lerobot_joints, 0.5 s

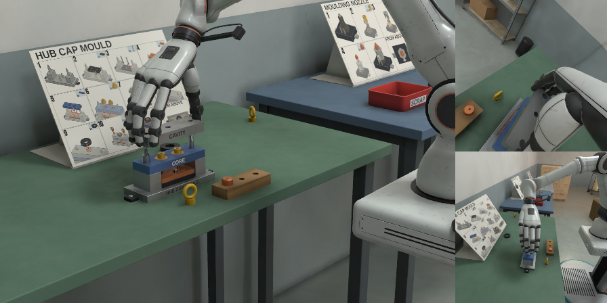R joints -13 27 88 19 81 -125, 586 271 133, -1 2 -100, -15 99 2, 136, tips 21 -18 172, 31 148 175, 6 161 174, -18 156 170, -39 146 147. Torso joints 489. Base. Camera -550 1365 608, 63 -71 -32, -75 -67 -1
{"j1.pos": -13.4, "j2.pos": 26.7, "j3.pos": 87.9, "j4.pos": 18.8, "j5.pos": 80.6, "j6.pos": -125.1, "grip.pos": 100, "thumb_x.pos": 20.6, "thumb_y.pos": -18.4, "thumb_z.pos": 172.5, "index_x.pos": 31.2, "index_y.pos": 147.8, "index_z.pos": 175.3, "middle_x.pos": 5.8, "middle_y.pos": 161.0, "middle_z.pos": 173.8, "ring_x.pos": -17.7, "ring_y.pos": 156.3, "ring_z.pos": 170.1, "little_x.pos": -39.4, "little_y.pos": 145.8, "little_z.pos": 146.5, "t1.pos": 489.4, "forward.pos": 0.0, "left.pos": 0.0, "turn_left.pos": 0.0}

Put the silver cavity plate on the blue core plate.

{"j1.pos": -13.2, "j2.pos": 26.5, "j3.pos": 88.5, "j4.pos": 19.7, "j5.pos": 80.0, "j6.pos": -125.9, "grip.pos": 100, "thumb_x.pos": 13.0, "thumb_y.pos": -3.6, "thumb_z.pos": 173.6, "index_x.pos": 27.1, "index_y.pos": 147.2, "index_z.pos": 175.2, "middle_x.pos": 10.8, "middle_y.pos": 137.9, "middle_z.pos": 177.8, "ring_x.pos": -14.8, "ring_y.pos": 139.6, "ring_z.pos": 174.0, "little_x.pos": -39.8, "little_y.pos": 148.0, "little_z.pos": 145.4, "t1.pos": 489.9, "forward.pos": -0.1, "left.pos": -0.1, "turn_left.pos": 0.0}
